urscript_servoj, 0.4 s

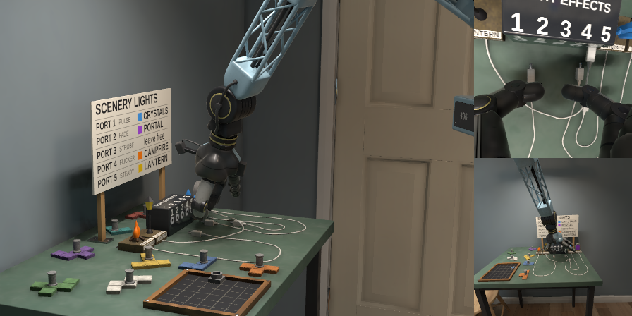R joints -22 57 -36 106 -134 -18 -106, 745 -138 51, 18 -28 -94, -43 -88 18, 22, tips 0 -24 158, 30 122 159, 0 22 160, -30 120 161. Torso joints 586. Camera 851 1382 465, -11 -98 -18, -99 11 1
servoj([-0.3768, 0.9943, -0.6218, 1.8461, -2.3471, -0.3069, -1.8465])
rq_move(217)
set_thumb([0.000, -0.024, 0.158])
set_index([0.030, 0.122, 0.159])
set_middle([0.000, 0.022, 0.160])
set_ring([-0.030, 0.120, 0.161])
set_torso([0.586])

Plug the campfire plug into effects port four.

servoj([-0.2654, 0.9100, -0.4494, 1.9036, -2.2900, -0.2172, -1.9489])
rq_move(218)
set_index([0.030, 0.124, 0.157])
set_ring([-0.030, 0.126, 0.157])
set_torso([0.584])
